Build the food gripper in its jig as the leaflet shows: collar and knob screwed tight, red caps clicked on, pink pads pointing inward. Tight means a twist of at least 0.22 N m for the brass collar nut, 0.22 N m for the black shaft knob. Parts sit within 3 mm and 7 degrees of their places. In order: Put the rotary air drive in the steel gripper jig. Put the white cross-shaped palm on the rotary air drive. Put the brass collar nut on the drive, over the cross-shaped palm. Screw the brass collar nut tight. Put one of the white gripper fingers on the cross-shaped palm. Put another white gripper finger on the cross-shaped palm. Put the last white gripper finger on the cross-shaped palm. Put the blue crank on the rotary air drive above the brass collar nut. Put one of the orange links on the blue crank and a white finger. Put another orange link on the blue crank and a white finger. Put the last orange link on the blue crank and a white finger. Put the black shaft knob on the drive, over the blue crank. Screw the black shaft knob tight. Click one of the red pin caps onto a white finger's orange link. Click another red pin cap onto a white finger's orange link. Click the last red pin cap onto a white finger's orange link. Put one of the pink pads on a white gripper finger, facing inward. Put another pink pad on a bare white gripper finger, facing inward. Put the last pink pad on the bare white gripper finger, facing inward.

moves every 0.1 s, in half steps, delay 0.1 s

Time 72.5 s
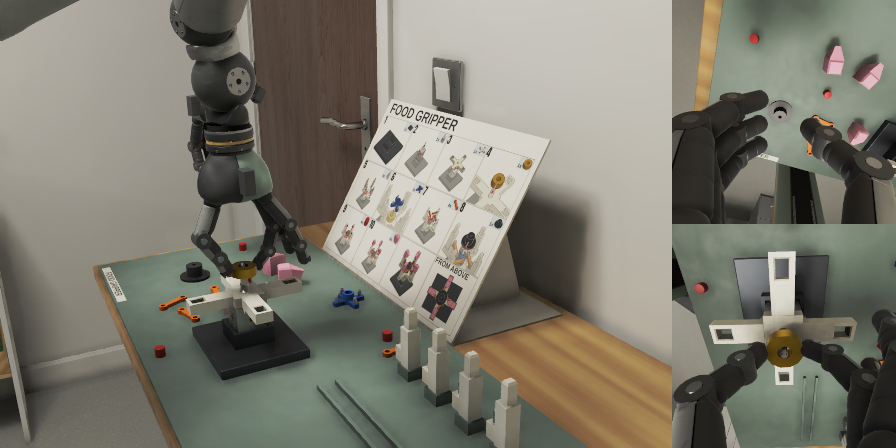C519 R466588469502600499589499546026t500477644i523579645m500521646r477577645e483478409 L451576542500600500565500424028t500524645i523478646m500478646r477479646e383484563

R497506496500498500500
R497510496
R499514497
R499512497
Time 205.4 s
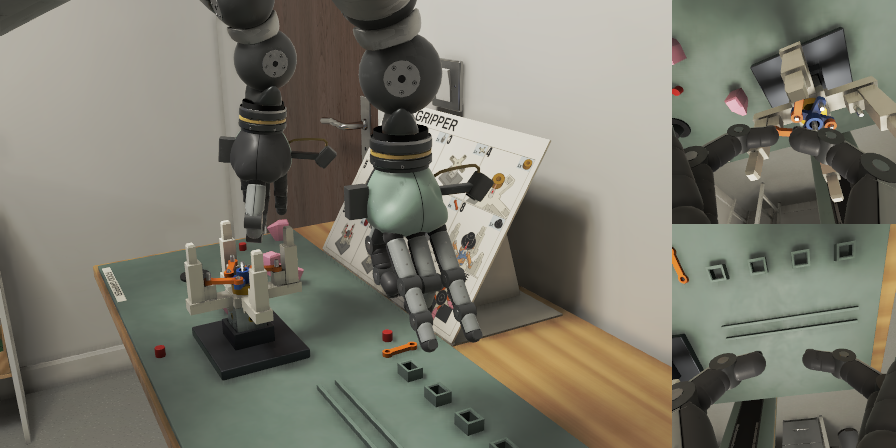C519 R513583421499600501539501408028t500476629i523601631m500522630r477602629e488480356 L469581478491600501500501400007t500513629i523400632m500488631r477398630e429478524

R501560598501438498500e527546599 L430476606500462487500i500498498
R502562594503438499500 L430490606501460494500
R504564590501438498500 L431496605501460498500
R502564589500440500500 L430498606502460501500
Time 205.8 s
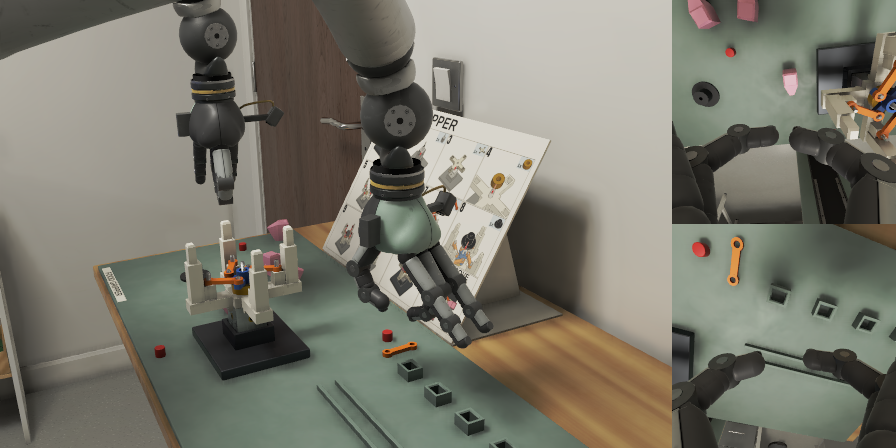C519 R514597442500600500577500436029t500476629i523601631m500523630r477602629e493488377 L454576502501600499529499404007t500513629i523401632m500488631r477397629e407475547

R502556585502444501500 L431498605499462502500
R502544567503456499500 L431498605499462502500i500497498e395520550
R499530544501470498500 L436500598502464501500
R500516518501486498500 L452498570502472501500i500496496
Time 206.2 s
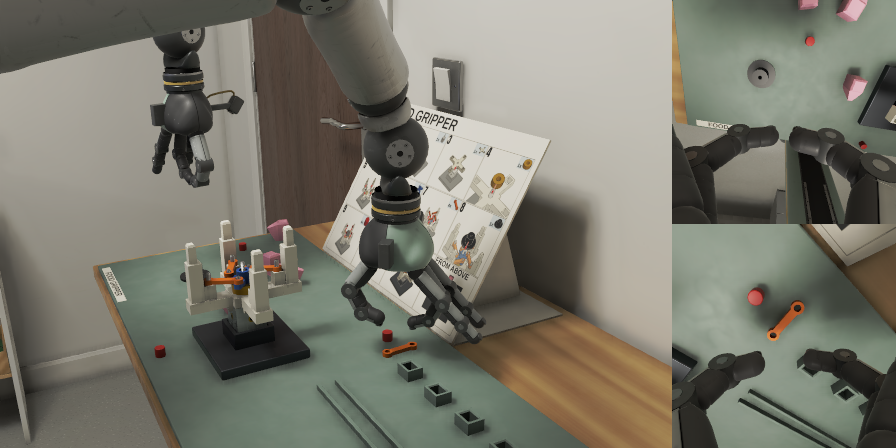C519 R515609459499600500595501469029t500476629i523601631m500523630r477602629e492496398 L440576526501600499556499417007t500513629i523400632m500488631r477397629e383479562

R501506503 L469498543501482503500
R501502494 L488498516
L496498503502498501500i500499499
hold
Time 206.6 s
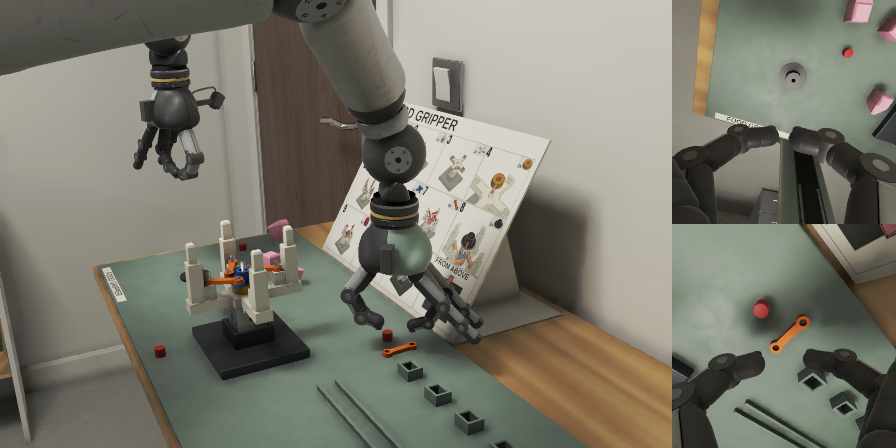C519 R515610461500600500596500473029t500476629i523601631m500523630r477602629e491497402 L434576534500600499565499424007t500513629i523398629m500488631r477397629e371483566

R498498499
hold
hold
hold
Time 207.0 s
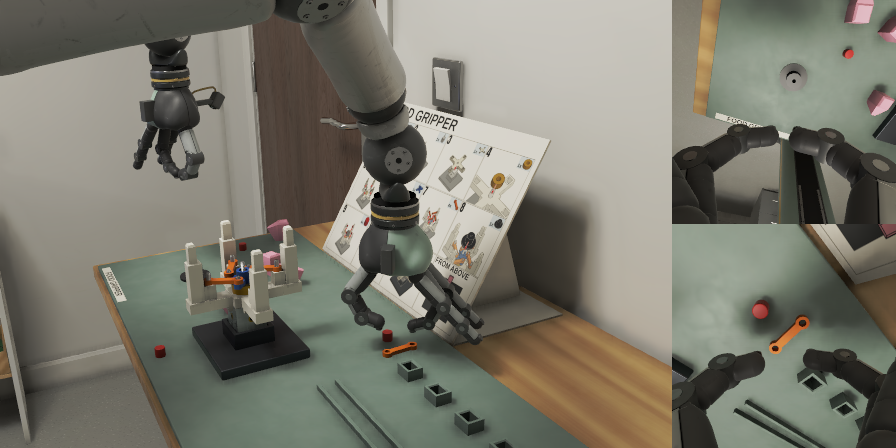C519 R515610461500600500596500472029t500476629i523601631m500523630r477602629e491497402 L434576535500600499565499424007t500513629i523397629m500488631r477397629e371483566

hold
L502498496
R500498496 L503496495
hold
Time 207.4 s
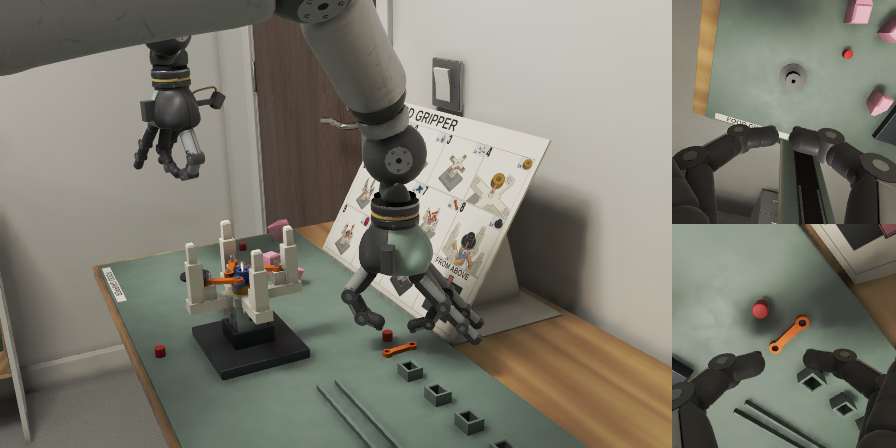C519 R515610461500600500596500472029t500476629i523601631m500523630r477602629e491497402 L434576534500600499565499424007t500513629i523397629m500488631r477397629e371483566

R500498496
hold
hold
R501514498500498500500
R504528500
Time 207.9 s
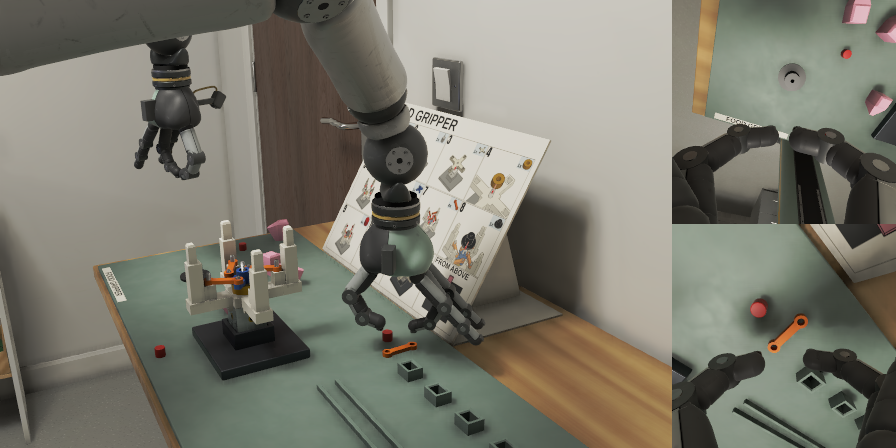C519 R515610460500600500596500472029t500476629i523601631m500523630r477602629e492497401 L434576534500600499565499424007t500513629i523397629m500488631r477397629e371483566

R503532499
R501526498
R499520497
R498512499
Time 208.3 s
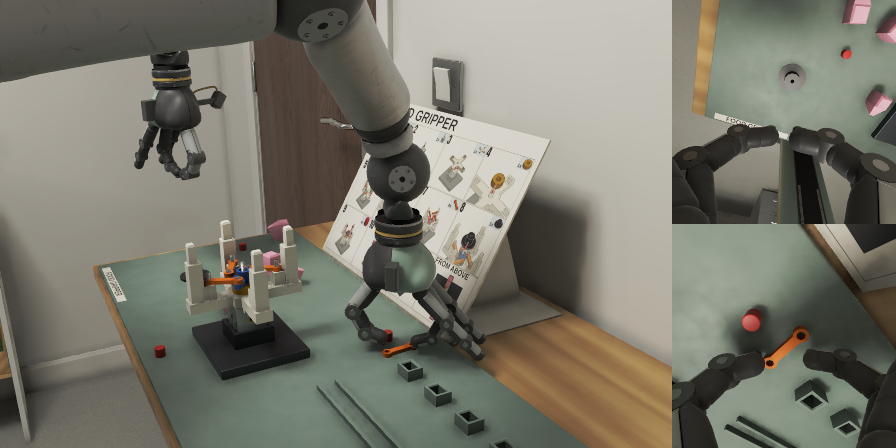C519 R516617461499600500596500473029t500476629i523601631m500523630r477602629e491502404 L434576534500600499565499424007t500513629i523397629m500488631r477397629e371483566

R498504499
hold
hold
hold
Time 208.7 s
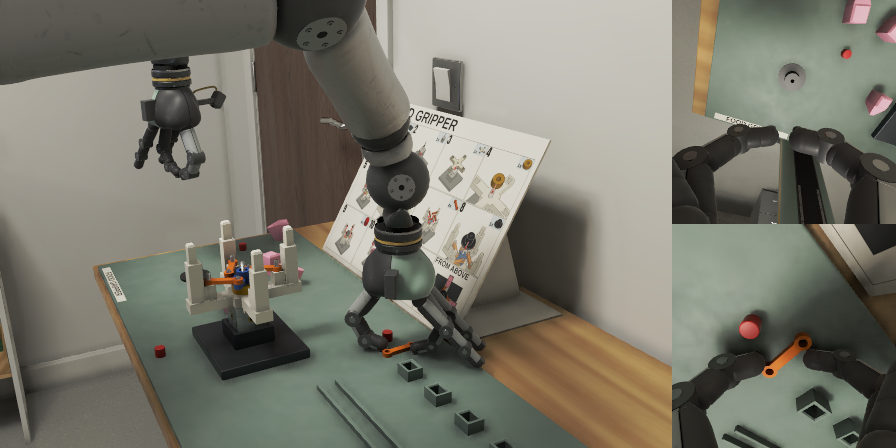C519 R516619461500600500596500473029t500476629i523601631m500523630r477602629e491503404 L434576534500600499565499424007t500513629i523397629m500488631r477397629e371483566

R499502497
hold
R499502497
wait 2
R499498497
R499496497t500503500i500502498m500499500
Rt500507500m500496500
R497496496
